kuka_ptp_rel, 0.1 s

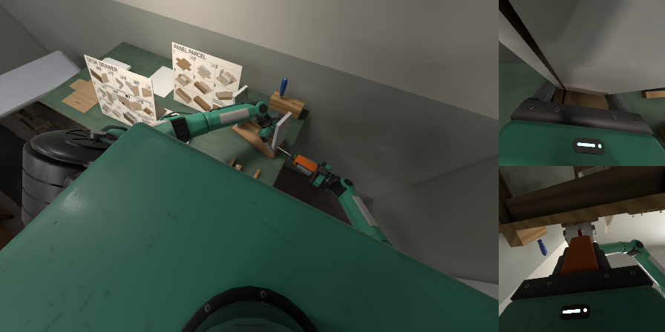R joints 19 23 -48 67 138 -50 63, 544 -28 46, 20 98 -6, -98 20 0, 42. L joints 38 30 -56 71 90 -67 -82, 586 123 46, -13 -64 -76, -98 20 0, 90. Torso joints 785. Base. Head 28 65. Camera 108 29 774, 37 20 -91, 48 -88 0

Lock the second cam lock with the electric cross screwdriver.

R: PTP_REL {A1 0.14, A2 -0.20, A3 -0.02, A4 -0.28, A5 -0.04, A6 -0.04, A7 -0.01}
R: GRIP(32.3)
L: GRIP(79.9)
